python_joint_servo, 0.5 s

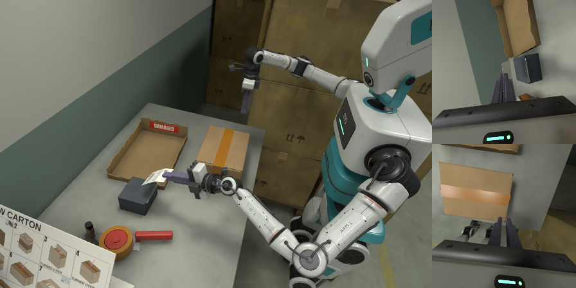R joints 88 44 -72 91 88 -107 -134, 499 -246 266, 0 0 -100, 1 -100 0, 12. L joints 38 37 -46 92 8 -35 136, 707 195 190, 92 -21 -32, -31 6 -95, 0. Torso joints 399. Base. Camera 449 847 911, 11 -77 -62, -97 -22 10
right.servo_j([1.527, 0.765, -1.250, 1.590, 1.544, -1.862, -2.334])
right.gripper.move(0.012)
left.servo_j([0.668, 0.645, -0.801, 1.610, 0.145, -0.610, 2.371])
left.gripper.move(0.000)
torso.move(0.399)
base.move(0.000, 0.000, 0.000)

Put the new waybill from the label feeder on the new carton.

right.servo_j([1.526, 0.765, -1.250, 1.591, 1.543, -1.861, -2.334])
left.servo_j([1.144, 0.934, -1.095, 1.729, 1.179, -0.499, 1.774])
torso.move(0.400)
